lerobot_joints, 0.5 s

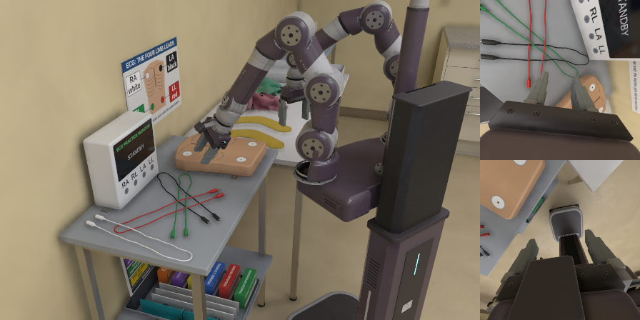R joints -38 14 7 107 0 52 38, 348 34 198, 0 0 -100, 0 -100 0, 94. L joints 37 -3 23 129 -51 0 -75, 353 406 162, 42 31 -85, 90 -7 42, 44. Torso joints 697. Base. Camera -763 977 805, 74 -48 -47, -54 -84 -1
{"right_j1.pos": -37.6, "right_j2.pos": 14.2, "right_j3.pos": 6.6, "right_j4.pos": 106.8, "right_j5.pos": 0.0, "right_j6.pos": 52.4, "right_j7.pos": 37.6, "right_grip.pos": 100, "left_j1.pos": 36.6, "left_j2.pos": -3.1, "left_j3.pos": 22.6, "left_j4.pos": 129.3, "left_j5.pos": -51.4, "left_j6.pos": -0.3, "left_j7.pos": -75.1, "left_grip.pos": 47, "t1.pos": 696.8, "forward.pos": 0.0, "left.pos": 0.0, "turn_left.pos": 0.0}

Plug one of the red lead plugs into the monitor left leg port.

{"right_j1.pos": -37.6, "right_j2.pos": 14.2, "right_j3.pos": 6.6, "right_j4.pos": 106.8, "right_j5.pos": 0.0, "right_j6.pos": 52.4, "right_j7.pos": 37.7, "right_grip.pos": 100, "left_j1.pos": 55.4, "left_j2.pos": 6.5, "left_j3.pos": 24.7, "left_j4.pos": 124.9, "left_j5.pos": -84.2, "left_j6.pos": -31.6, "left_j7.pos": -101.6, "left_grip.pos": 47, "t1.pos": 696.8, "forward.pos": 0.2, "left.pos": -0.2, "turn_left.pos": 0.0}
